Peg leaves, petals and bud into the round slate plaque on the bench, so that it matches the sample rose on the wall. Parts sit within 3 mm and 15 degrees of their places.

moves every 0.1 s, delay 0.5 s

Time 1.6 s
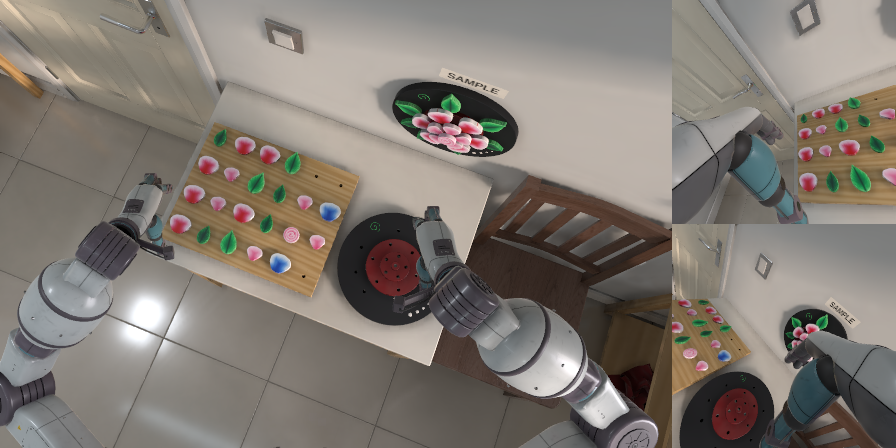C576 R536770298500600499497501600119t521486652i530630654m506630655e623769217 L395794322500600500501500400119t522514652i530370654m506370654e323799229

hold
Ri499500500m500498500
Ri497500500m500476498
Ri494500500m501446482
Ri493500499m502433454
Rm502451448
Rm502479463
Rm501495485
Rm501498492
Rm500499494
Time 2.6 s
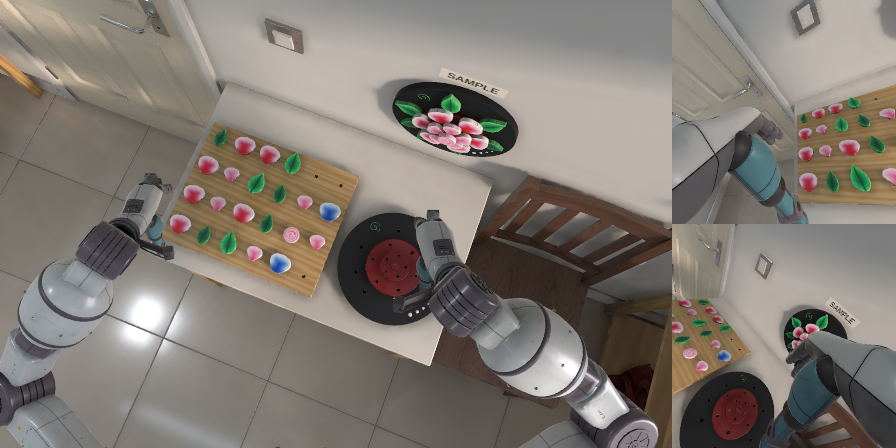C576 R536770298500600499497501600102t521486652i526629653m506589645e623769217 L395794322500600500501500400119t522514652i530370654m506370654e323799229

hold
R500501500 L500501500
Re501498498 Le500498498
hold
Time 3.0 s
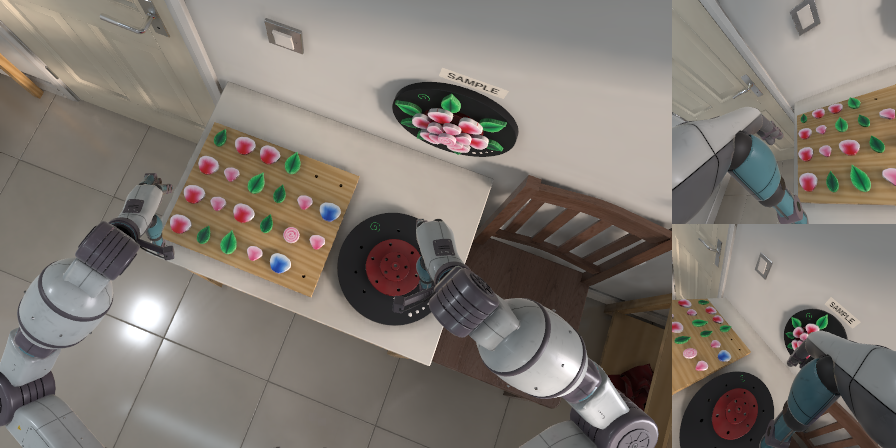C576 R536770298500600499497501600083t521486652i522625654m508555599e623769217 L395794322500600500501500400119t522514652i530370654m506370654e323799229

Re501495497 Le499495497
R500501500e502494496 Le499495496
Re502493495 Le499493495
Re502493495 L500501500e498493495
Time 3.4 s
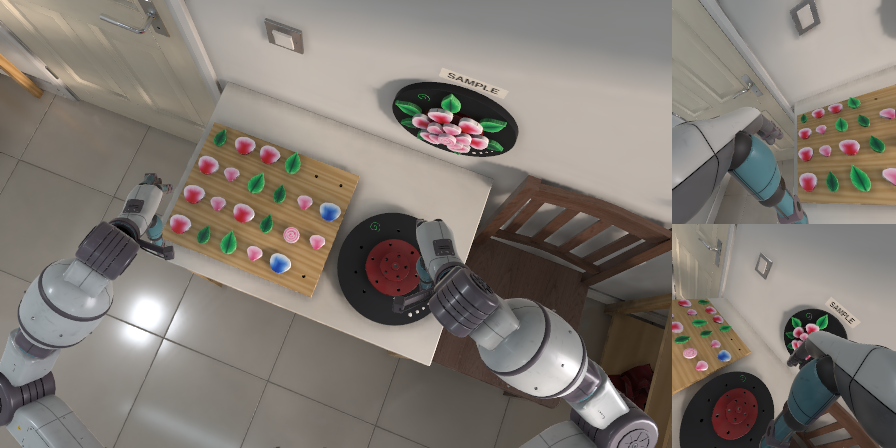C576 R536770298500600499497501600083t521486652i522625654m508554593e623769217 L395795322500600499501499400119t522514652i530370654m506370654e323799229

Re502492495 Le498493495
Re502491495 Le499492494
Re502490494 Le499490493
R500501500e502489493 Le498490493
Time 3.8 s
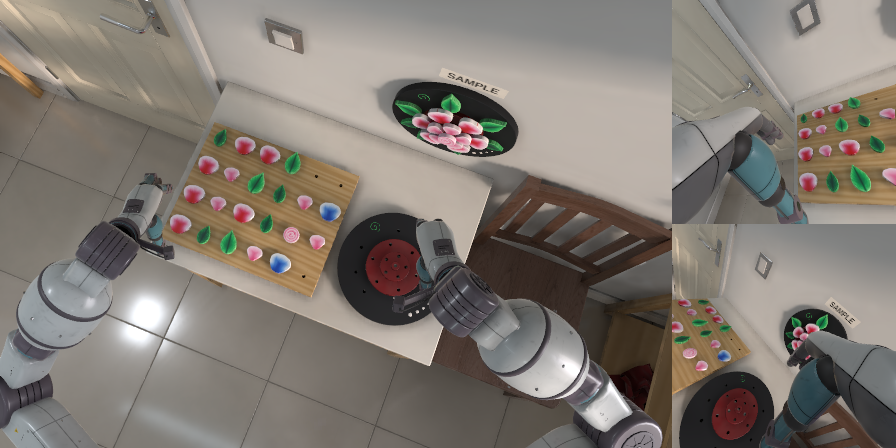C576 R536770298500600499497501600083t521486652i522625654m508554593e623767216 L395794322500600500501500400119t522514652i530370654m506370654e323797228

Re503488493 Le498490493
Re502488493 Le498489493
Re502487493 Le498488492
Re502487493 L500502500e498487492
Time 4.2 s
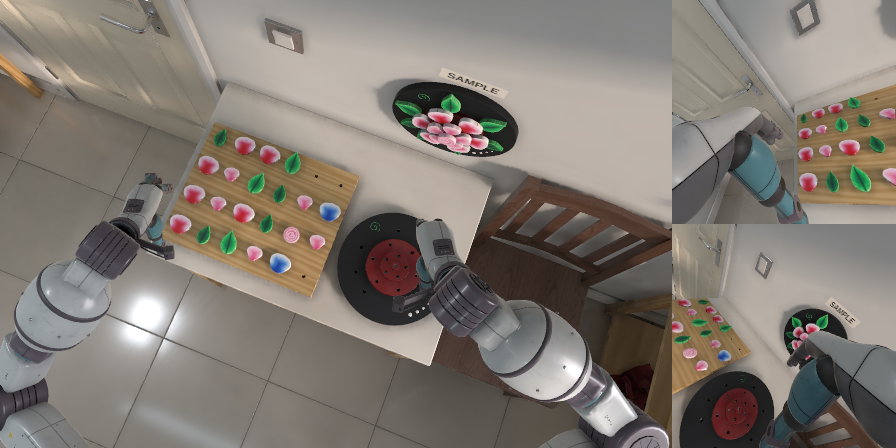C576 R536770298500600499497501600083t521486652i522625654m508554593e624763214 L395794323500600500501500400119t522514652i530370654m506370654e322794225

R500501501e502486493 Le498487492
Re502486494 Le499488492
Re502485493 Le499486492
Re502484493 Le499485492
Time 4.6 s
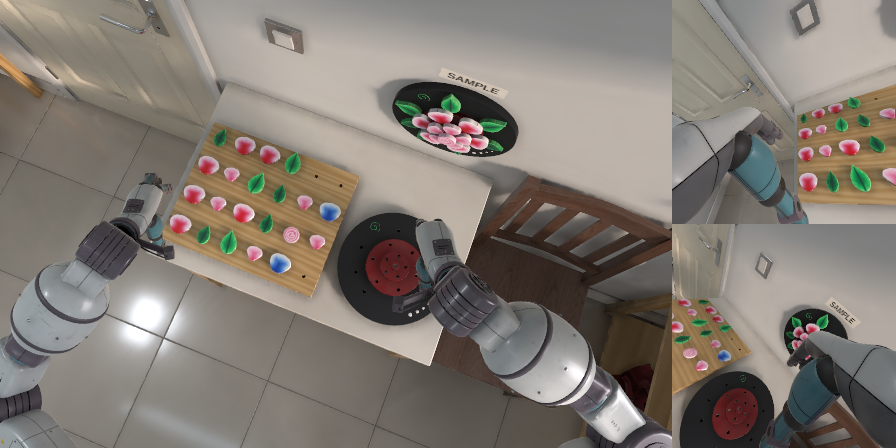C576 R536770298500600499497501600083t521486652i522625654m508554593e625758211 L395794322500600499501499400119t522514652i530370654m506370654e322789223

Re502484493 Le499485492
Re502484493 L500501500e499485492
R500501500e501484493 Le500485492
Re501483493 Le500484492
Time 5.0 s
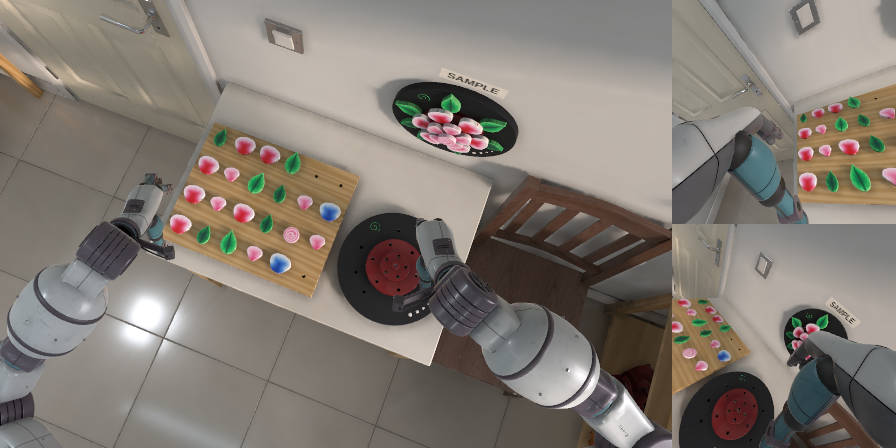C576 R536770298500600499497501600083t521486652i522625654m508554593e626752208 L395795322500600499501499400119t522514652i530370654m506370654e321784219

Re501482493 Le500483492
Re501482493 Le500483492
Re500482494 Le501484492
Re500482494 Le502483492
